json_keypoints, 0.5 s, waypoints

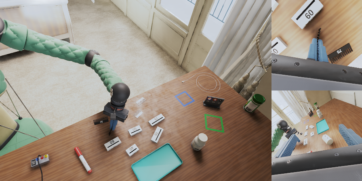R 795 -303 227, 62 77 -12, 73 -63 -28, 110. L 773 138 27, -3 -36 -93, -100 6 0, 2. Camera 969 -248 840, -16 62 -77, 94 34 8
{"right": {"points": [720.3, -395.5, 241.5, 747.7, -261.9, 244.8, 842.3, -343.6, 208.9]}, "left": {"points": [776.4, 181.3, 138.8, 762.2, 138.2, 27.2, 784.6, 136.9, 27.1]}}

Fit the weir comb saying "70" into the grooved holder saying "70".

{"right": {"points": [720.7, -395.7, 241.3, 748.1, -262.0, 244.5, 842.6, -343.8, 208.7]}, "left": {"points": [803.6, 191.3, 179.0, 791.6, 148.5, 67.1, 811.5, 147.3, 67.2]}}
